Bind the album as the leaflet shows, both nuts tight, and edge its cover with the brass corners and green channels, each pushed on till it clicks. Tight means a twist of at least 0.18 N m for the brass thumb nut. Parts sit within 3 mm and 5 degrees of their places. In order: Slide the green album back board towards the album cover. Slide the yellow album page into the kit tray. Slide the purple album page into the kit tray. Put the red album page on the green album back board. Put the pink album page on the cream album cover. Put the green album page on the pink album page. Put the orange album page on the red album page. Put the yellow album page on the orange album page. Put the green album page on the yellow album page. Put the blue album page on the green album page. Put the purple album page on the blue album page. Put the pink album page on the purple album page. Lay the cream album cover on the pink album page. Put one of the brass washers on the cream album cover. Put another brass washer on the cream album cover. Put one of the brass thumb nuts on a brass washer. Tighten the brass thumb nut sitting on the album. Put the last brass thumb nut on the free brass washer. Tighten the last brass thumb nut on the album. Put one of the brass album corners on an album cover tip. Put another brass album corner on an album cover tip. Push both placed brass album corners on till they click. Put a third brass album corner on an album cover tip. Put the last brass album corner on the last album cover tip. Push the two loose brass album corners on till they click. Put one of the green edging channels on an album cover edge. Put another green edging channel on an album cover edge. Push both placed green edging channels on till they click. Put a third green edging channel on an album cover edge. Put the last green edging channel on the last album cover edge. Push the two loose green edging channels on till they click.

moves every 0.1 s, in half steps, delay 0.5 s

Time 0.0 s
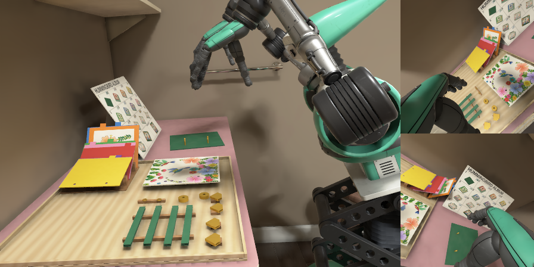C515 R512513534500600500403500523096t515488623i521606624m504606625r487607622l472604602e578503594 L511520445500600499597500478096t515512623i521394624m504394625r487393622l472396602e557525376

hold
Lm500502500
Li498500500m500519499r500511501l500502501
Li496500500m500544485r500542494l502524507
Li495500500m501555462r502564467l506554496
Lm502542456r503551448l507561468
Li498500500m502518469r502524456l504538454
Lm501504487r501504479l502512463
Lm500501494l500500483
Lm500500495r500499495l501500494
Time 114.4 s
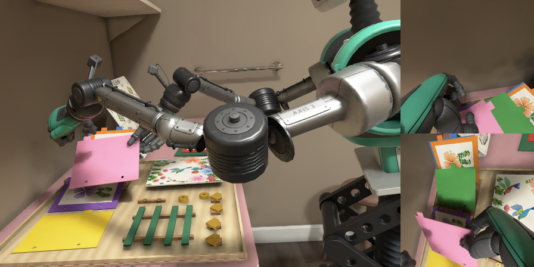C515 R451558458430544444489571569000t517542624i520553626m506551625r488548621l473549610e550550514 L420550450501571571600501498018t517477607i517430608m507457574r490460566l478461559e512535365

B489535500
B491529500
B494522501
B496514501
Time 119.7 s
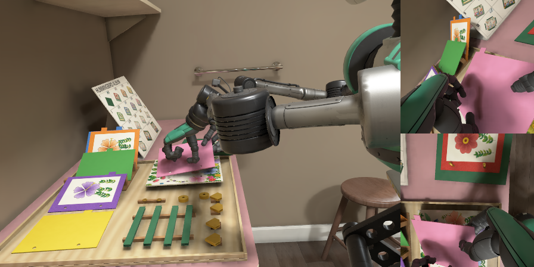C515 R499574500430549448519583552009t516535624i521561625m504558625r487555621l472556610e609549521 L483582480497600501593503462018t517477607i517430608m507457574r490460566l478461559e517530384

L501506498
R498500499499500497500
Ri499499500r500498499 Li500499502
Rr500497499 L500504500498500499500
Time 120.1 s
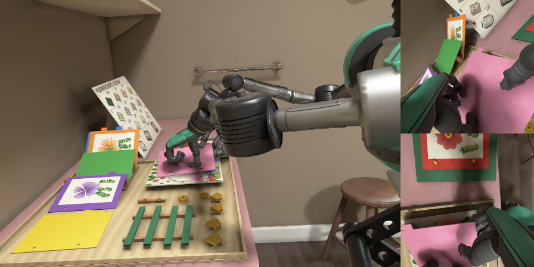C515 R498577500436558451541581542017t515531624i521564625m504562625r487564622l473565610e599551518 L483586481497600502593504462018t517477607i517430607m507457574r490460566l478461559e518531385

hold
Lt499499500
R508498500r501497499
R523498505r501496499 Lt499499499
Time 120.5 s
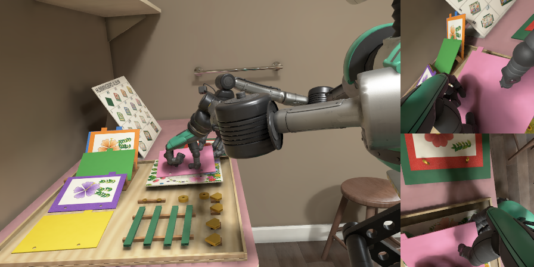C515 R498578500438561451548579538017t515531624i521564625m504562625r487565622l473565610e596551518 L483586481497600502593504462018t517477607i517430607m507457574r490460566l478461559e518531384

R535498509e539484516 Li499498502
R541498511i501500500 Li499498502
R541492511r500501500 L501490498t501500500
R539482508 L501466498t501501501
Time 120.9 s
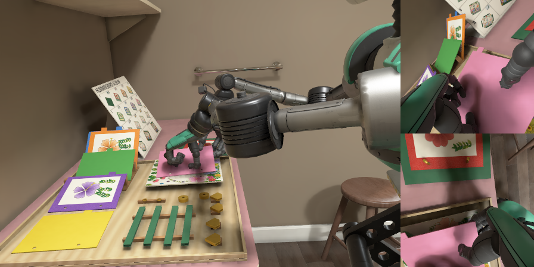C515 R498578500438561451548579538017t515531624i520564625m504562625r487564622l473565610e596551518 L483586481497600501593504463018t517477607i517430607m507457574r490460566l478461559e518531385

R537466509 L498446499
R535448509i500499500r500501501 L500438500i500501499
R527452506 L502452501
R514476502 L503476499
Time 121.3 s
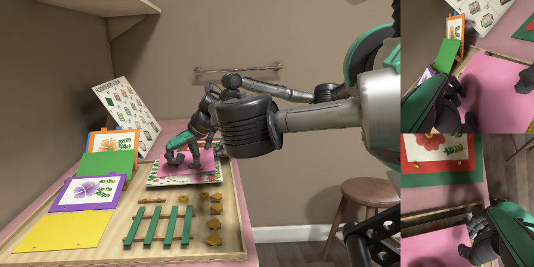C515 R504578501438561451548579538017t515531624i521564626m504563625r488561621l473565610e603549521 L483586481497600501593503462017t516476606i517430608m507457574r490460566l478461559e518531385

R502496501
L498500499
hold
hold
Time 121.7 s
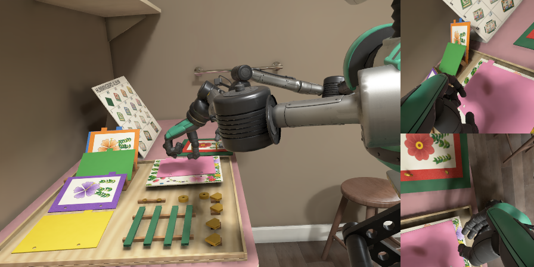C515 R513569504438561451548579538017t515531624i521563625m504563625r488563622l473565610e612542524 L483575481497600501593503463018t517476607i517429609m507457574r490460566l478461559e517527384

hold
L500498500
hold
hold
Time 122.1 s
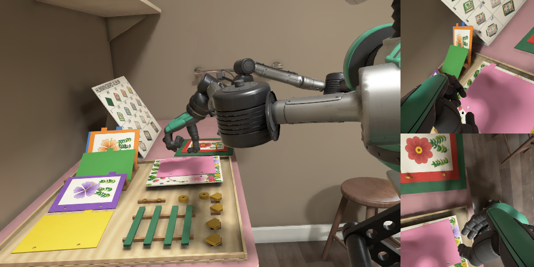C515 R513568504438561451548579538017t515531624i521563625m504563625r488563622l473565610e612541524 L483574481497600501593503463018t517476607i517430608m507457574r490460566l478461559e517526384

hold
B500498500
B501492500
B503482500
B505472500
B506464500
B507456501
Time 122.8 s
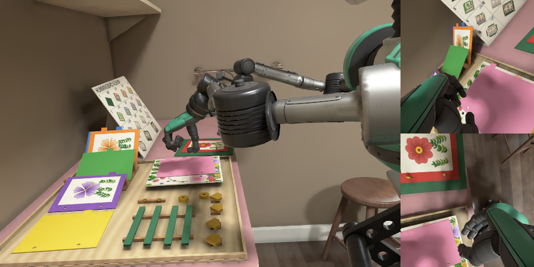C515 R513568504438561451548579538017t515531624i521563625m504563625r488563622l473565610e612541524 L483574481497600501593503463018t517476607i517430608m507457574r490460566l478461559e517526384

B508449501
B509444501
L501500503 B510441500
B511438500
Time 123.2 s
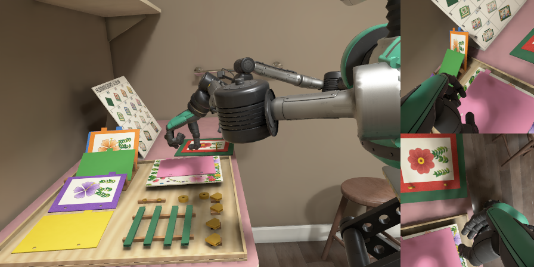C515 R515568515438561451548579538017t515531624i521563625m504563625r488563622l473565610e613541535 L485574492497600501593503463018t517476607i517430608m507457574r490460566l478461559e518526396

B511436500
B510437501
B510439501
B510443500
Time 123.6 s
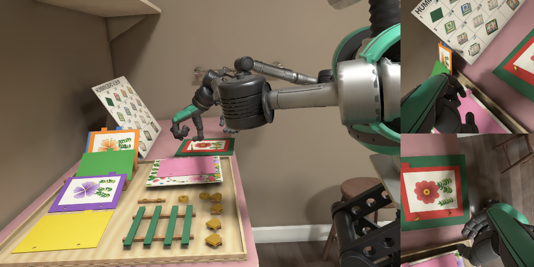C515 R518568538438561451548579539017t515531624i521563625m504563625r488563622l473565610e616541559 L488574515497600501593503463018t517476607i517430608m507457574r490460566l478461559e521526419

B509448500
B507454500
B506462500
B505471500
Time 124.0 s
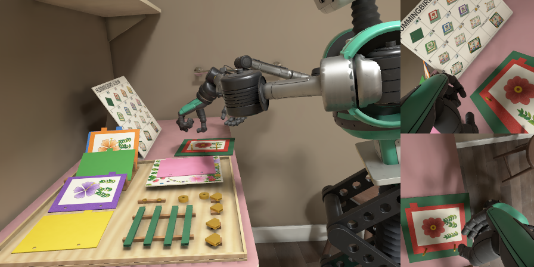C515 R521568565438561451548579538017t515531624i521563625m504563625r488563622l473565610e619541586 L491574542497600501593503463018t517476607i517430608m507457574r490460566l478461559e524526446

B503480500
B502489500
hold
hold
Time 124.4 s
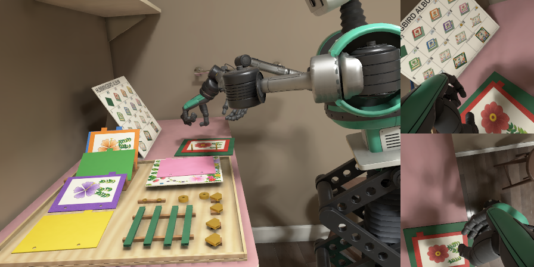C515 R523568586438561451548579538017t515531624i521563625m504563625r488563622l473565610e621541606 L493574563497600501593503463018t517476607i517430608m507457574r490460566l478461559e527526466

hold
hold
hold
hold
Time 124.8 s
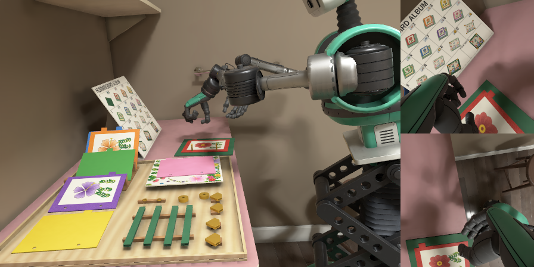C515 R524568591438561451548579538017t515531624i521563625m504563625r488563622l473565610e622541611 L494574568497600501593503463018t517476607i517430608m507457574r490460566l478461559e527526471

hold
R501502498 L500502500e500510500
R500516500e496520499 L500516500e503556503
R500534500501500498500e494542500 L500536500e508608509
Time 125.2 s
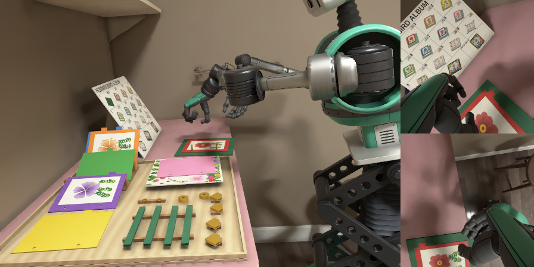C515 R524568591438561451548579538017t515531624i521563625m504563625r488563622l473565610e622541611 L494574568497600501593503463018t517476607i517430608m507457574r490460566l478461559e527526471

R498546499e493556502 L497550501e513630512
R498542499e494556505 L496546501e515626517
R500528500e496544505 L498526499e521606521
R503508499499500502500e497526503 L501504498e529574522
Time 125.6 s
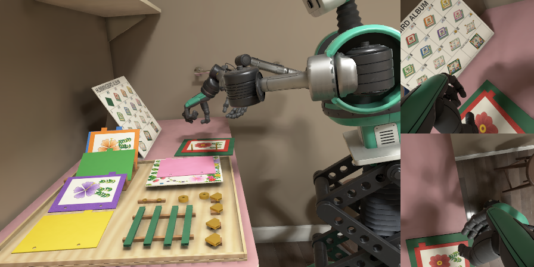C515 R524569591438561451548579539017t515531624i521563625m504563625r488563622l473565610e622543611 L494575568497600501593503463018t517476607i517430608m507457574r490460566l478461559e528531472

R503494499 L503492499501500504500e525536514
R503494499 L503494499
L501500498
hold
